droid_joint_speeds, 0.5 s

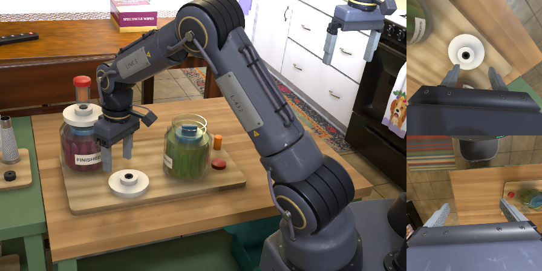R joints -34 13 3 87 -17 92 39, 369 -79 368, 0 0 -100, 0 100 0, 110. L joints 17 33 -16 84 -11 54 13, 470 453 98, 0 0 -100, -60 80 0, 62. Torso joints 527. Base. Camera -437 660 736, 78 -37 -51, -38 -92 9

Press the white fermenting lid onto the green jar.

[0.00, 0.00, 0.00, 0.00, 0.00, 0.00, 0.00, 0.00, -0.10, 0.02, -0.03, 0.11, -0.01, -0.10, 0.19, 0.43, 0.000, 0.000, 0.000, 0.000]
